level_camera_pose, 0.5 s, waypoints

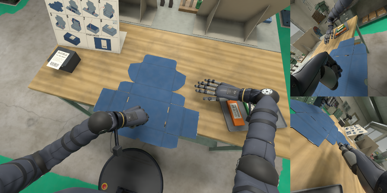R 344 655 272, -17 95 25, -91 -26 34, 30, tips 55 104 74, 27 143 97, 4 153 102, -17 145 97, -40 122 85. L -19 604 124, 14 99 5, -92 15 -37, 0, tips 21 -44 81, 18 -48 124, 6 -44 74, -10 -40 66, -22 -39 60. Base. Camera 1527, -1 92 39, 100 1 0
R586664318483595525409474534030t500500500i500500500m500500500r500500500l500500500 L495651281514599505408515463000t500500500i500500500m500500500r500500500l500500500 B500500500

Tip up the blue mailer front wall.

R586664318483595525409474534031r500499501 L497653277516599506407517467000t501500500i499500500l500500501 B500500499
